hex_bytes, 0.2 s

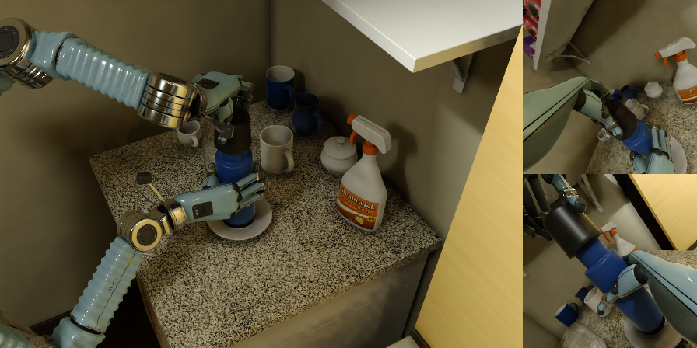R -71 817 841, 6 18 98, 100 -5 -5, 64, tips 16 45 129, 25 125 127, 7 128 127, -11 133 122, -28 152 106. L -65 664 811, 2 100 9, -39 9 -92, 71, tips 17 -48 129, 25 -135 128, 6 -135 127, -11 -128 122, -28 -131 106. Camera 956, -1 70 71, 100 1 0

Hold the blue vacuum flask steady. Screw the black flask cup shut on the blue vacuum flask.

8008008008008008008978008008008008008008008008008008008008008008008088108CD8008008007BE800800800800800800800800800800800800800800800
